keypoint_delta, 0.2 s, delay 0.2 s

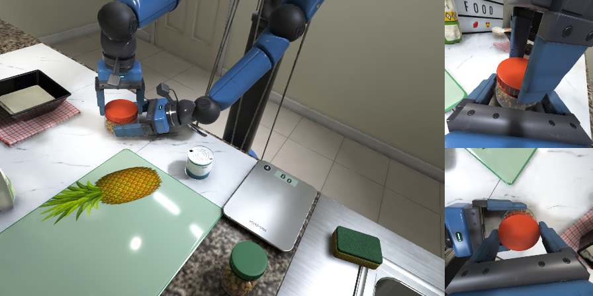R -171 485 633, 0 100 0, -95 0 -31, 81. L -167 523 635, -95 30 -4, -4 0 100, 87. Camera 549, 13 66 74, 98 -19 0

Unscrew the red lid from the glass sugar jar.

R500500501483501504517501495 L500500499501500487500500513
